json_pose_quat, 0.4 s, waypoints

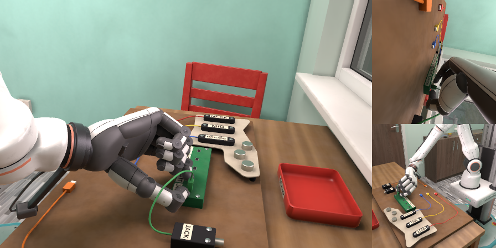R 635 -86 808, 89 4 -46, 0 100 8, 14, tips 24 41 155, 25 90 157, 9 62 105, -14 58 93, -31 56 84. Base. Camera 673 -515 1106, -12 91 -40, 99 15 6
{"arm": {"position": [0.635, -0.086, 0.808], "rotation": [0.518, 0.023, 0.855, 0.035], "gripper": 0.014, "thumb": [0.024, 0.041, 0.155], "index": [0.025, 0.090, 0.157], "middle": [0.009, 0.062, 0.105], "ring": [-0.014, 0.058, 0.093], "little": [-0.031, 0.056, 0.084]}, "base": [0.000, 0.000, 0.000]}

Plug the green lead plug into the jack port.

{"arm": {"position": [0.614, -0.089, 0.816], "rotation": [0.450, 0.101, 0.885, 0.058], "gripper": 0.012, "thumb": [0.025, 0.042, 0.155], "index": [0.024, 0.089, 0.156], "little": [-0.030, 0.056, 0.084]}}
